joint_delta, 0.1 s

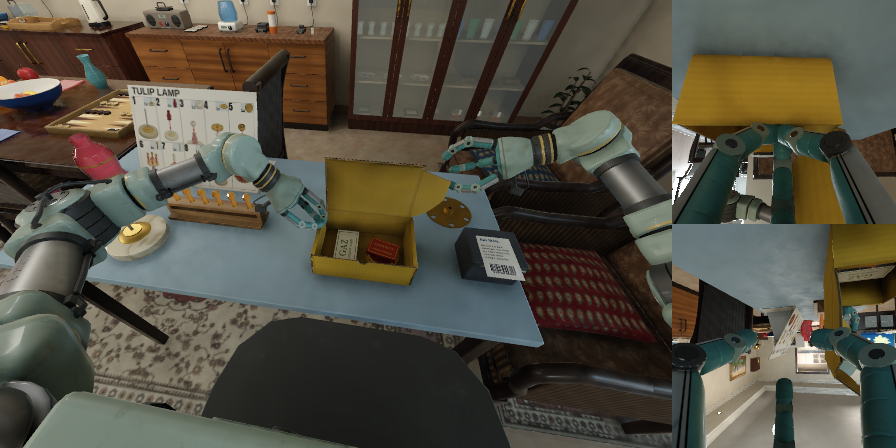R joints 71 41 -53 66 -87 88 34, 632 -182 195, 17 85 -50, -78 43 46, 57, tips 0 -37 147, 32 18 147, -32 19 146. L joints 71 47 -72 99 -98 74 57, 516 122 92, 6 -65 -76, 84 44 -31, 0, tips 0 0 143, 3 -8 146, -7 -6 147. Torso joints 265. Base. Head 9 47. Camera 103 13 544, 67 11 -74, 16 -99 0

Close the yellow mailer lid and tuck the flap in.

R492505504525500488519501t500499500i500500500m500500500 L493496493499495498503544t500476482i467526466m534521466 E500500
